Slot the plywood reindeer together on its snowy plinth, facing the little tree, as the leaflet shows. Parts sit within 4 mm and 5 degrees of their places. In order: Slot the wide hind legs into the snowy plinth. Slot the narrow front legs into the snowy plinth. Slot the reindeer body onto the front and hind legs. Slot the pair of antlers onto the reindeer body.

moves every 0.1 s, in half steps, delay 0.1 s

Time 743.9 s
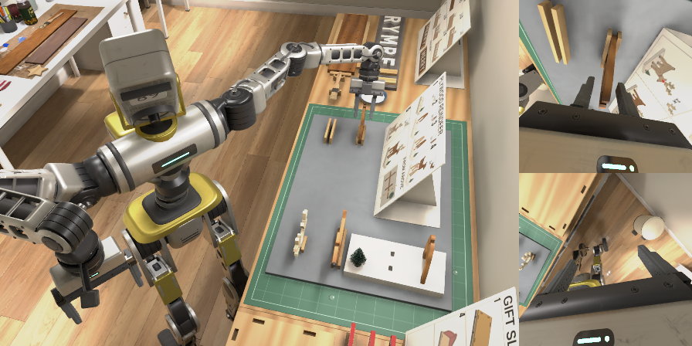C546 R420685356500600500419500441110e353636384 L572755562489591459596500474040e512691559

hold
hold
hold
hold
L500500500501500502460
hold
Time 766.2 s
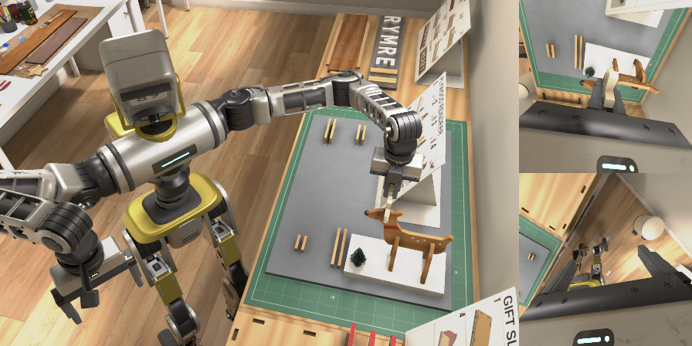C546 R420685356500600500419500441110e353636384 L567718440500600499595500469010e547683507

L500514500
hold
hold
hold
L500502500500500500540
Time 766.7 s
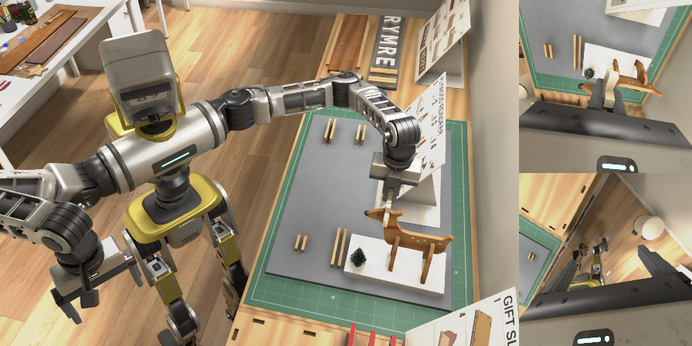C546 R420685356500600500419500441110e353636384 L567720440500600499595500469010e547684507

hold
hold
hold
L500488500
L500468500
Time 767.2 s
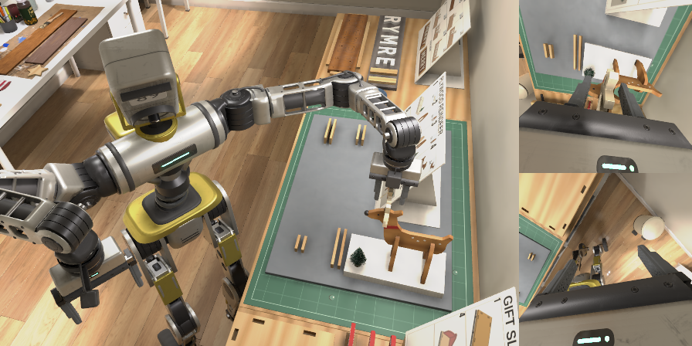C546 R420685356500600500419500441110e353636384 L567719440500600499595500469050e547684507

L500446500e501478489
L500428500e501468483
L496426501e498464488
L491436503e497464491
L474448511e494470508
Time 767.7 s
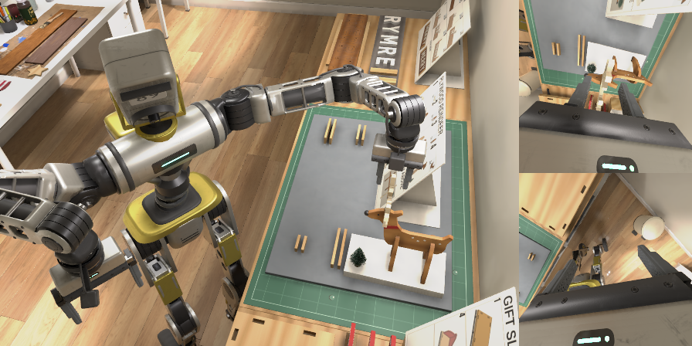C546 R420685356500600500419500442110e353636384 L566703440500600499595500469050e547676504

L451460523e492474526
L435468532e491478535
L430476532e492490532
L437482527e492494528
L452488520e494492519
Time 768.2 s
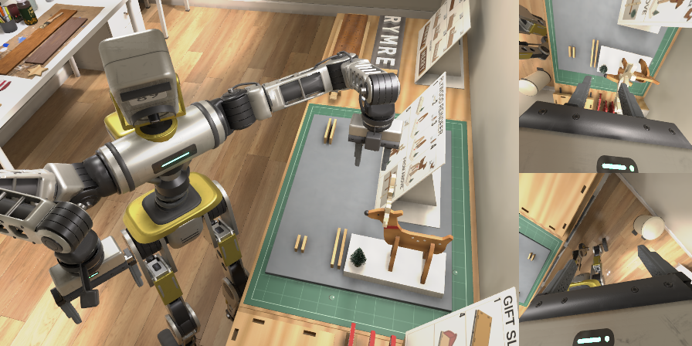C546 R420685356500600500419500442110e353637384 L551694447500600499595499469050e544672512

L467492515e494490515
Le497496505
L496500501
hold
hold
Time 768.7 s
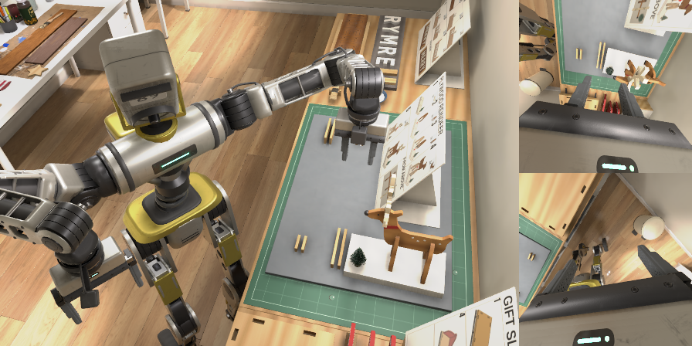C546 R420685356500600500419500442110e353637384 L546693449500600499595500469050e544671514

hold
hold
hold
hold
hold
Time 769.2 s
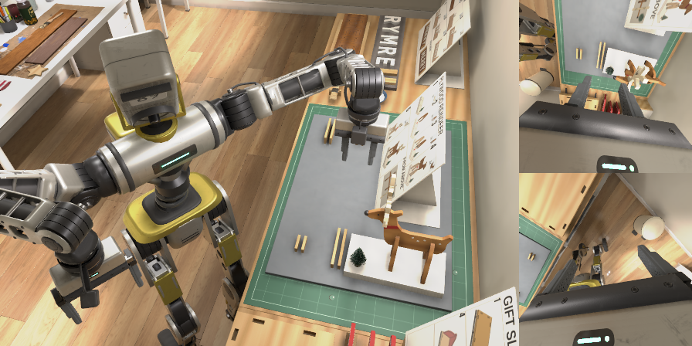C546 R420685356500600500419500441110e353637384 L546693449500600499595500469050e544671514

hold
hold
hold
hold
hold
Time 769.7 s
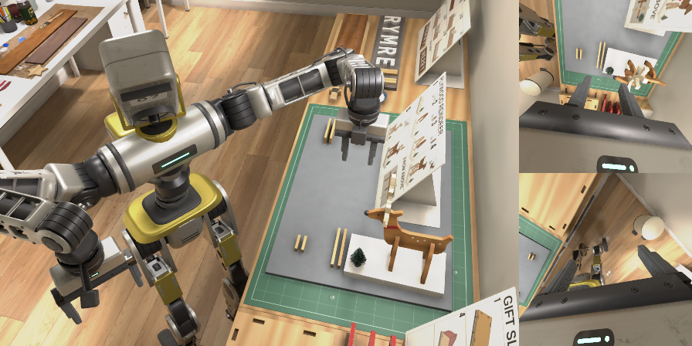C546 R420685356500600500419500441110e353637384 L546693449500600499595500469050e544671514

done
